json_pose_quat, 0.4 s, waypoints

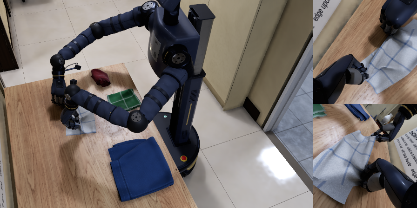R 617 -8 816, 16 3 -99, 1 100 3, 8, tips 13 32 125, 21 57 126, 4 52 126, -12 53 122, -27 54 109. L 562 187 864, -43 7 -90, -89 15 43, 0, tips 14 -44 124, 23 -51 126, 3 -48 126, -12 -47 122, -28 -49 109. Base. Camera 552 1165 2046, -25 -62 -74, -95 31 6
{"right": {"position": [0.617, -0.008, 0.816], "rotation": [0.082, 0.006, 0.997, 0.015], "gripper": 0.008, "thumb": [0.013, 0.032, 0.125], "index": [0.021, 0.057, 0.126], "middle": [0.004, 0.052, 0.126], "ring": [-0.012, 0.053, 0.122], "little": [-0.027, 0.054, 0.109]}, "left": {"position": [0.562, 0.187, 0.864], "rotation": [0.143, 0.629, -0.745, -0.169], "gripper": 0.000, "thumb": [0.014, -0.044, 0.124], "index": [0.023, -0.051, 0.126], "middle": [0.003, -0.048, 0.126], "ring": [-0.012, -0.047, 0.122], "little": [-0.028, -0.049, 0.109]}, "base": [0.000, 0.000, 0.000]}

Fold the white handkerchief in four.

{"right": {"position": [0.617, -0.008, 0.812], "rotation": [0.080, 0.006, 0.997, 0.016], "gripper": 0.000, "thumb": [0.015, 0.044, 0.124], "index": [0.021, 0.048, 0.125], "middle": [0.004, 0.047, 0.126], "ring": [-0.012, 0.048, 0.122], "little": [-0.027, 0.049, 0.109]}, "left": {"position": [0.563, 0.187, 0.864], "thumb": [0.019, -0.075, 0.107], "index": [0.019, -0.030, 0.116], "middle": [0.005, -0.038, 0.120], "little": [-0.028, -0.050, 0.109]}}
